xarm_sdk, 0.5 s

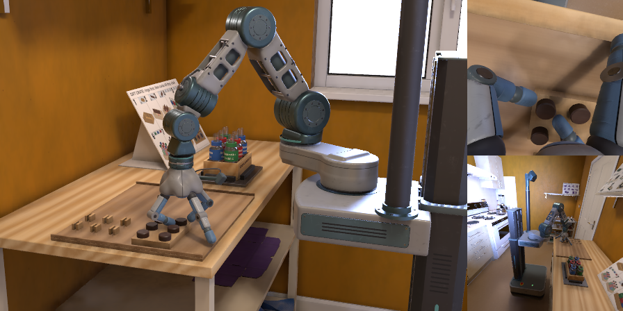R 442 152 811, 0 0 -100, 55 83 1, 38, tips 0 -28 127, 124 0 138, 0 28 127, -124 0 138. Base. Camera -69 1365 1331, 29 -93 -25, -95 -30 1
arm.set_servo_cartesian([441.9, 152.2, 810.9, 179.7, 0.0, 146.3])
arm.set_gripper_position(199)
arm.move_thumb(0.0, -28.4, 127.3)
arm.move_index(124.4, 0.0, 137.7)
arm.move_middle(0.0, 28.2, 127.4)
arm.move_ring(-124.2, 0.0, 137.8)
base.move(0.0, 0.0, 0.0)

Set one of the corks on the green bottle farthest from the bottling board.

arm.set_servo_cartesian([441.3, 152.3, 809.4, 179.6, 0.0, 146.3])
arm.set_gripper_position(129)
arm.move_thumb(0.0, -21.1, 127.4)
arm.move_index(123.8, 0.0, 137.3)
arm.move_middle(0.0, 21.0, 127.6)
arm.move_ring(-123.7, 0.0, 137.4)
base.move(-0.1, 0.0, 0.0)
